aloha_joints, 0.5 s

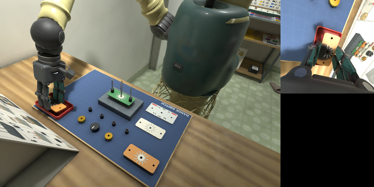R joints 143 18 24 102 -43 -42 116, 795 -155 851, 22 5 -97, 96 19 22, 43. Torso joints 409. Camera 927 346 1291, -59 -47 -65, -68 73 10
[2.502, 0.317, 0.417, 1.779, -0.743, -0.728, 2.033, 0.38, 0.409]

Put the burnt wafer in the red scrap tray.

[2.494, 0.309, 0.409, 1.785, -0.745, -0.707, 2.041, 0.30, 0.409]
